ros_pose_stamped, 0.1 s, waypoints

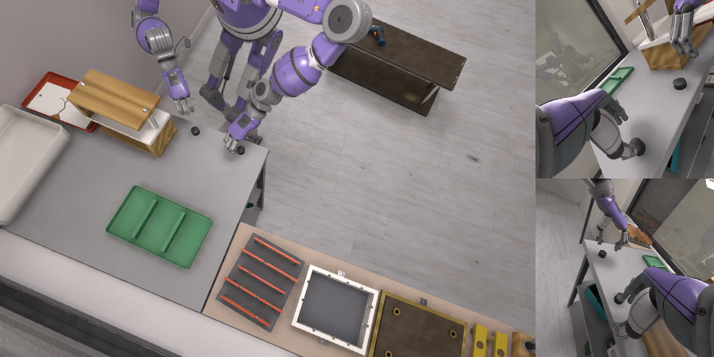R 338 131 847, 0 1 -100, 47 88 1, 46, tips 15 16 124, 21 77 125, 4 77 125, -13 78 121. L 321 363 827, 13 0 -99, -98 12 -12, 47, tips 14 -16 125, 21 -78 125, 4 -78 125, -13 -78 121. Base. Camera 621 741 1721, -28 -22 -94, -67 74 3
right_pose: {position: {x: 0.3377, y: 0.1307, z: 0.8474}, orientation: {x: -0.241, y: -0.971, z: -0.003, w: 0.003}}
right_gripper: {position: 0.0462}
right_thumb: {thumb_x: 0.0154, thumb_y: 0.0161, thumb_z: 0.1240}
right_index: {index_x: 0.0207, index_y: 0.0773, index_z: 0.1250}
right_middle: {middle_x: 0.0038, middle_y: 0.0773, middle_z: 0.1252}
right_ring: {ring_x: -0.0128, ring_y: 0.0776, ring_z: 0.1213}
left_pose: {position: {x: 0.3214, y: 0.3633, z: 0.8271}, orientation: {x: -0.661, y: 0.748, z: -0.042, w: 0.047}}
left_gripper: {position: 0.0467}
left_thumb: {thumb_x: 0.0144, thumb_y: -0.0159, thumb_z: 0.1248}
left_index: {index_x: 0.0210, index_y: -0.0775, index_z: 0.1250}
left_middle: {middle_x: 0.0044, middle_y: -0.0777, middle_z: 0.1252}
left_ring: {ring_x: -0.0126, ring_y: -0.0777, ring_z: 0.1211}
base: {forward: 0.0000, left: 0.0000, turn_left: 0.000}

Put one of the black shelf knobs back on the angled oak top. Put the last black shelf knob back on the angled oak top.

right_pose: {position: {x: 0.3648, y: 0.1788, z: 0.8137}, orientation: {x: -0.238, y: -0.971, z: 0.001, w: 0.002}}
right_gripper: {position: 0.0466}
right_thumb: {thumb_x: 0.0155, thumb_y: 0.0158, thumb_z: 0.1240}
right_index: {index_x: 0.0206, index_y: 0.0775, index_z: 0.1250}
right_middle: {middle_x: 0.0042, middle_y: 0.0773, middle_z: 0.1251}
right_ring: {ring_x: -0.0128, ring_y: 0.0774, ring_z: 0.1213}
left_pose: {position: {x: 0.3189, y: 0.3708, z: 0.8056}, orientation: {x: -0.664, y: 0.748, z: -0.003, w: 0.001}}
left_gripper: {position: 0.0465}
left_thumb: {thumb_x: 0.0146, thumb_y: -0.0170, thumb_z: 0.1243}
left_index: {index_x: 0.0210, index_y: -0.0779, index_z: 0.1251}
left_ring: {ring_x: -0.0126, ring_y: -0.0779, ring_z: 0.1211}
base: {forward: 0.0000, left: -0.0005, turn_left: -0.001}
